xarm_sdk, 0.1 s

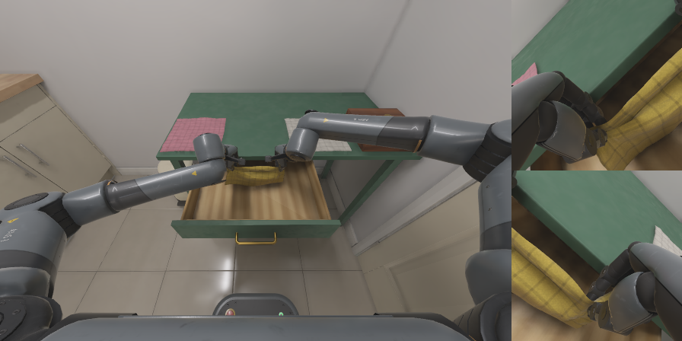R 579 -95 790, -1 0 -100, 99 12 -1, 0, tips 14 41 122, 24 50 123, 6 45 63, -14 43 57. L 580 92 788, 2 0 -100, -99 16 -2, 0, tips 17 -44 121, 25 -59 125, 6 -60 123, -13 -53 121. Base. Head 0 49. Camera 129 0 1286, 66 0 -75, 0 -100 0
right.set_servo_cartesian([578.8, -95.3, 789.9, -179.4, 0.0, 96.6])
right.set_gripper_position(0)
right.move_thumb(13.9, 40.8, 121.8)
right.move_index(23.8, 50.4, 123.2)
right.move_middle(5.6, 45.1, 63.3)
right.move_ring(-13.5, 42.6, 56.5)
left.set_servo_cartesian([580.3, 92.2, 788.3, -178.7, 0.3, -99.4])
left.set_gripper_position(0)
left.move_thumb(17.5, -43.6, 121.1)
left.move_index(24.5, -58.7, 124.9)
left.move_middle(5.6, -59.5, 123.3)
left.move_ring(-13.1, -53.3, 121.4)
base.move(0.0, 0.0, 0.0)
head.move(0.0, 48.7)

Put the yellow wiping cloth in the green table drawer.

right.set_servo_cartesian([571.3, -95.7, 781.3, -179.4, 0.1, 96.6])
right.move_thumb(19.9, 61.8, 112.8)
right.move_index(21.9, 31.1, 112.8)
right.move_middle(5.6, 44.8, 63.8)
right.move_ring(-13.3, 41.9, 57.2)
left.set_servo_cartesian([572.8, 92.7, 779.7, -178.7, 0.3, -99.5])
left.move_thumb(19.8, -59.8, 113.7)
left.move_index(23.5, -42.6, 118.7)
left.move_middle(5.6, -54.7, 121.2)
left.move_ring(-13.2, -53.3, 121.4)
base.move(0.2, 0.0, 0.0)
head.move(-0.1, 48.7)
